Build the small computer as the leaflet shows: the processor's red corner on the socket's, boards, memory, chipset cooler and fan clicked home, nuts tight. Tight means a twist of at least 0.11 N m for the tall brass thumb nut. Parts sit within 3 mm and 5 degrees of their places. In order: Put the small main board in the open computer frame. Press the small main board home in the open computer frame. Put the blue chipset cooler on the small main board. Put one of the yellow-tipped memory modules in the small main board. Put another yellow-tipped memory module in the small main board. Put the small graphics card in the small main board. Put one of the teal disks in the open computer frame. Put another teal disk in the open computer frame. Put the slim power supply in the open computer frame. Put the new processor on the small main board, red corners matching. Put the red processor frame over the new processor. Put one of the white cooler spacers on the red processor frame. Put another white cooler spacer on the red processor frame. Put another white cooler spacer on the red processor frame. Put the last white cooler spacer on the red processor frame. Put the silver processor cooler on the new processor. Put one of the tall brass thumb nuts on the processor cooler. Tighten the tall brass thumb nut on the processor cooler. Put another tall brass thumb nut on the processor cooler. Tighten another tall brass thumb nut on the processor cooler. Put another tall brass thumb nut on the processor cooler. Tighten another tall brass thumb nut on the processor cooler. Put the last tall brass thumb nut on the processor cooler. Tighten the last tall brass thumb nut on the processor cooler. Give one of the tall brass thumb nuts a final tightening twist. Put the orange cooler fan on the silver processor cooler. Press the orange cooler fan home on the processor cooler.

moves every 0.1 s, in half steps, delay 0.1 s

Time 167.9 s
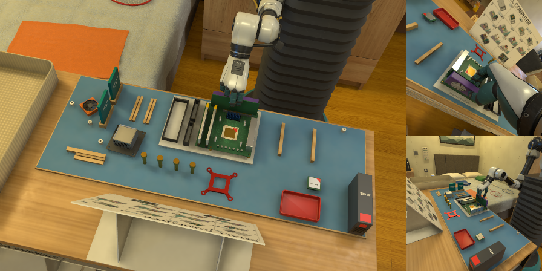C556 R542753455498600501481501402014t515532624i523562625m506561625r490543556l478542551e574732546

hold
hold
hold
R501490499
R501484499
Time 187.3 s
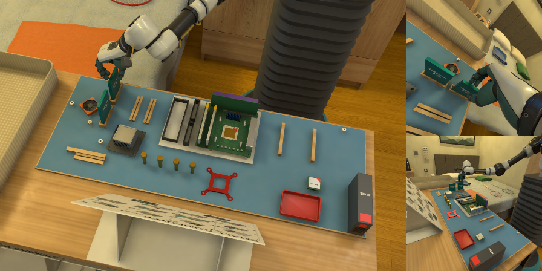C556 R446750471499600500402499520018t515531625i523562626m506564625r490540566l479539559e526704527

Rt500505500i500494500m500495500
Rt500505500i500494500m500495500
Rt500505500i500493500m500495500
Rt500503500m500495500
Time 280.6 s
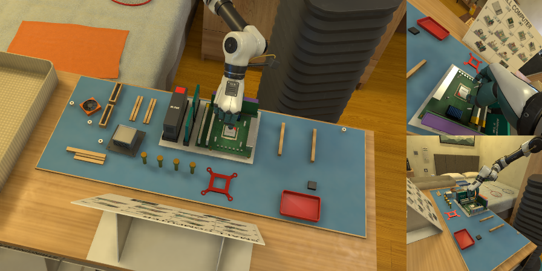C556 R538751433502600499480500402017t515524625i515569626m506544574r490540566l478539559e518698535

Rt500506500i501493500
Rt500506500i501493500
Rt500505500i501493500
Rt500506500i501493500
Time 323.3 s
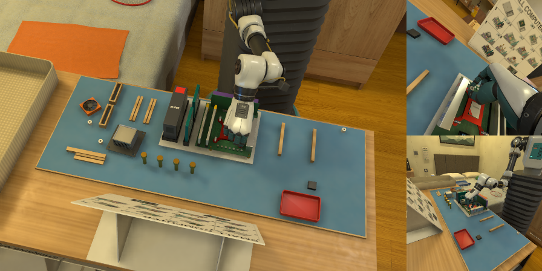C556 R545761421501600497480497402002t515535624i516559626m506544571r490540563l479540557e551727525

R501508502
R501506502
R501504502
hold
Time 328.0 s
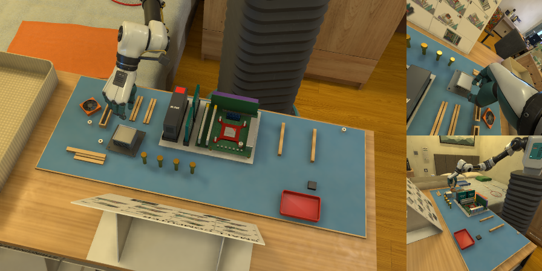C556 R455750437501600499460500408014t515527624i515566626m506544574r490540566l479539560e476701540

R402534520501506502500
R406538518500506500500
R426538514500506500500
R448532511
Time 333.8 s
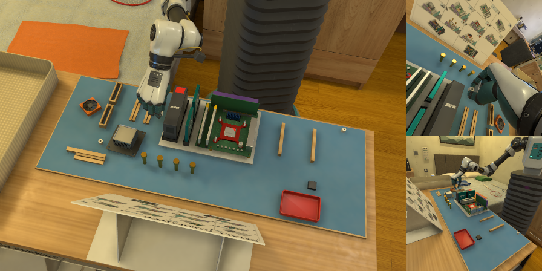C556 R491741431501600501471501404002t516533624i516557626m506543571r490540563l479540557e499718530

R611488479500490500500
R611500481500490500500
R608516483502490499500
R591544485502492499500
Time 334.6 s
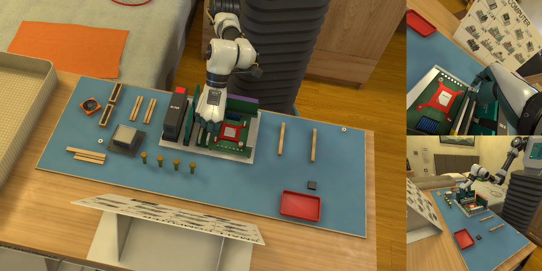C556 R526753425501600502481502402002t516533624i516557626m506543571r490540563l479540557e533727524

R502518504
R502506504
hold
hold
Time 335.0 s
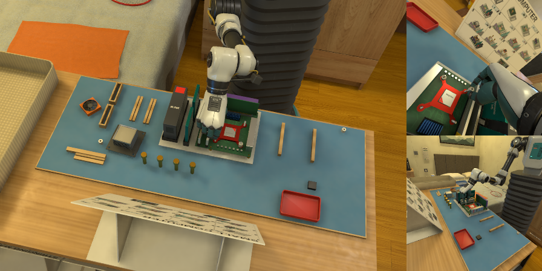C556 R526757425501600501481502402002t516533624i516557626m506543571r490540563l479540557e533728525

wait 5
R501496502
hold
hold
hold
R501498502
R501502502
R502504504
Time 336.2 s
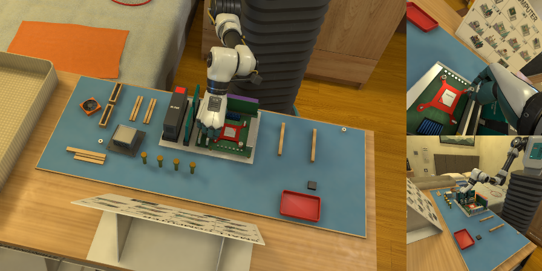C556 R526757425501600501480501402002t516533624i516557626m506543571r490540563l479540557e533728526

R503504503
R503506501
R503506501
R501506502
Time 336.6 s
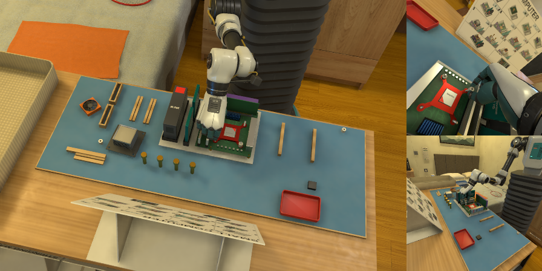C556 R526759425501600501480501402002t516533624i516557626m506543571r490540563l479540557e533728526

R501506502
R501506502
R503506503
R503506503
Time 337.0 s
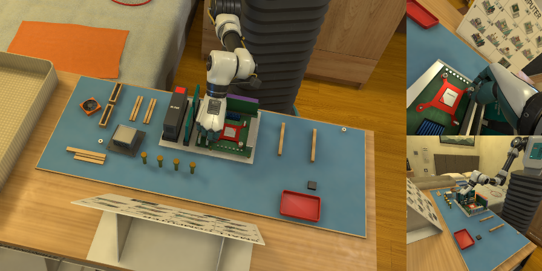C556 R526761425501600501480501402002t516533624i516557626m506543571r490540563l479540557e534728526

R501506502
R501506502
R501506502
R503504501
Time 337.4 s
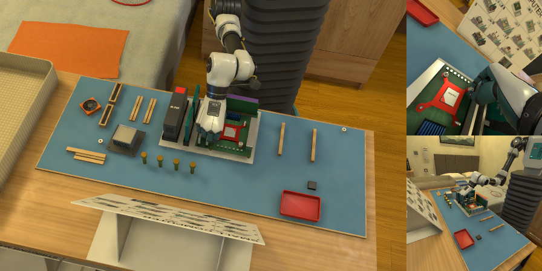C556 R526763425501600501480501402002t516533624i516557626m506543571r490540563l479540557e534728527

hold
hold
hold
Rt499501500i500498500
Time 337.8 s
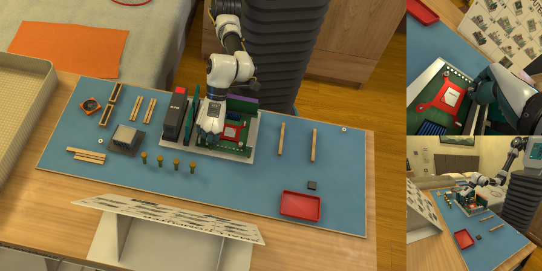C556 R526764425501600501480501402002t516533624i516557626m506543571r490540563l479540557e534728527

Rt500501500i500499500
Rt500498500i500502500
Rt501497500i500503500
hold
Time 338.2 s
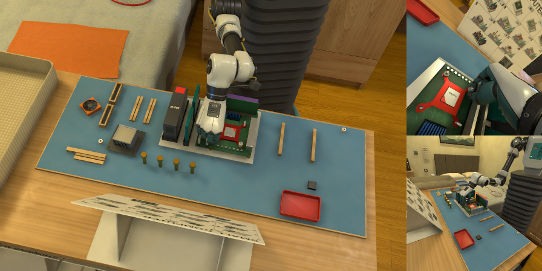C556 R526764425501600501480501402004t516532625i516558626m506543571r490540563l479540557e534728527

Rt500499500i499504500m500500501r500500501
Rt499502500m500500502r500500502l500500501
Ri500502499m500500502l500500502
Rm500500502r500500502l500499502
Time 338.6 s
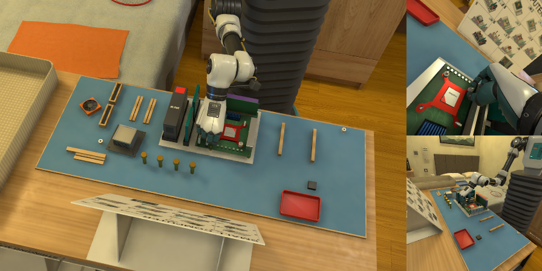C556 R526764425501600501480501402007t516531625i515562626m506543572r490540564l479540557e534728527

hold
R501490502m500500501
R501478502l501500501
R501468502
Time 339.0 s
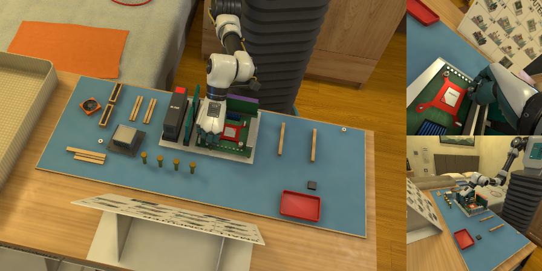C556 R526763425501600501480502402006t515532625i516562625m506544574r490540566l478539559e534728527

R503470501
R503478501
R503484501
R501488502
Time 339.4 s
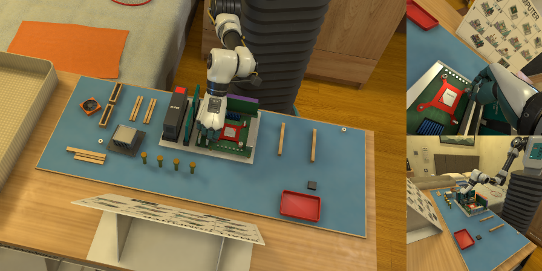C556 R526758425501600501480501402006t515532625i516562625m506544574r490540566l479539560e533728526

hold
hold
hold
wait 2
R494462502t500495500i499505500
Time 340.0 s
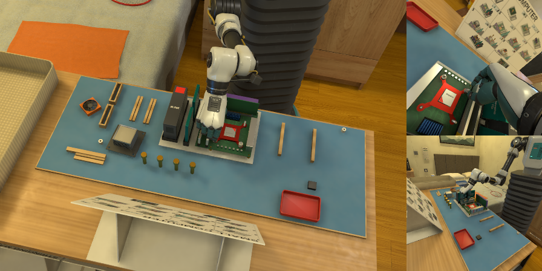C556 R526757425501600502480502402006t515532625i516562625m506544574r490540566l479539560e533728526

R481430501500504500500
R452414501500508500500
R425428503500514500500
R403448502500518500500
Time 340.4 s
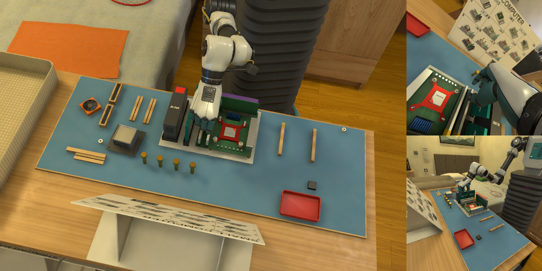C556 R517744425501600501475501403013t515527625i515566625m507544574r490540566l479539560e525725522

R390470503500520500500
R386488503500520500500
R389502504501520502500
R388510502499520503500
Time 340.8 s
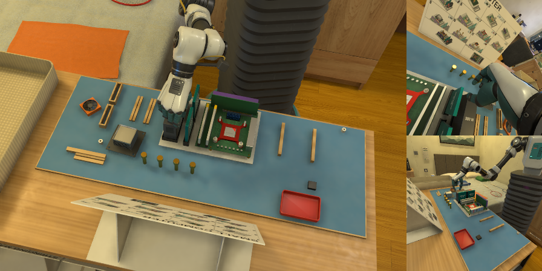C556 R493741425501600501462502408013t515527625i515567625m507544574r490540566l479539560e506718522

R390516501498520501500
R388522502498520501500
R390526503498520501500
R392532502499520503500
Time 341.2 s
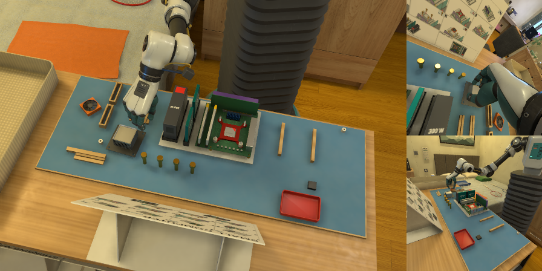C556 R470746424501600501449501414013t515527625i515567625m507544574r490540566l479539560e495712524

R394536501499520503500
R399542502499520503500
R403546502499518503500
R421546503499514503500
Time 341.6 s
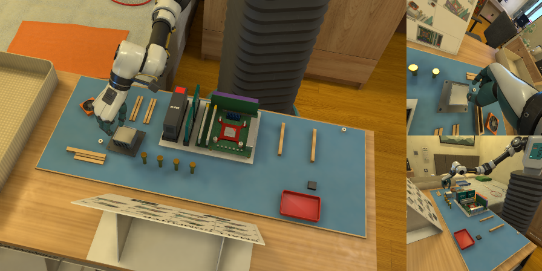C556 R449755424501600500438501422013t515527625i515567625m507544574r490540566l479539560e493707519

R440544502499510503500
R470532502499506503500
R492516501
R503504501
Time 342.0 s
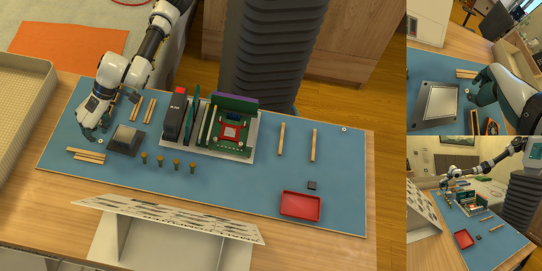C556 R440762424500600500434500425013t515527625i515567625m507544574r490540566l479539560e495704513

R503498503500500500500
hold
hold
hold
R504512505
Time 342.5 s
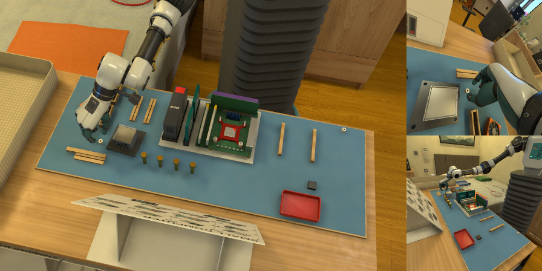C556 R440763424500600500434500425013t515527625i515567625m507544574r490540566l479539560e496704512

R505526507
R505528507
R503518503499500503500
R503510503
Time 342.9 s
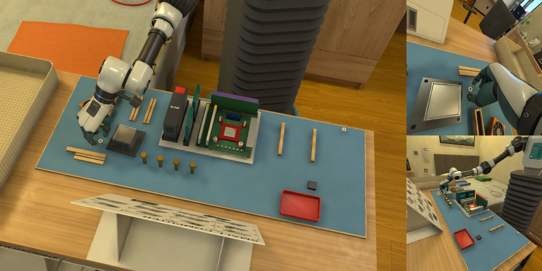C556 R440768424500600500434500425013t515527625i515567625m507544574r490540566l479539560e498704511

R503504503
hold
hold
hold
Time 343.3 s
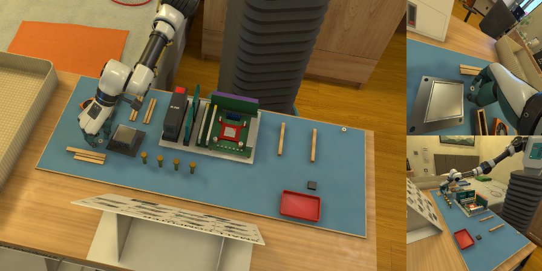C556 R440770424499600500434500425013t515527625i515567625m507544574r490540566l479539560e498704510

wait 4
R504494505
hold
R502494506
hold
hold
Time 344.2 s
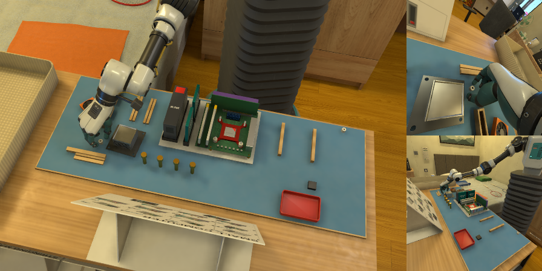C556 R440769425499600500434500425013t515527625i515567625m507544574r490540566l479539560e498705511

hold
Rt500507500i500496500
hold
Rt500506500i501496500
Rt500505500i501495500
Rt500505500
